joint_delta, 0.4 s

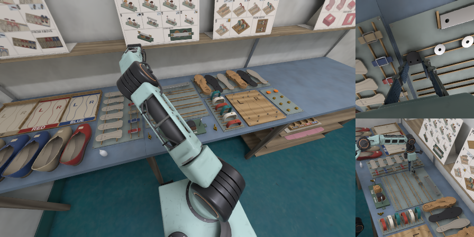R joints -32 60 -44 52 38 79 -1, 668 162 32, 0 0 -100, -1 -100 0, 41. Torso joints 207. Base. Camera -5 116 553, 62 -16 -77, -25 -97 0

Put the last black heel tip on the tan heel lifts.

R442411467637483477461490
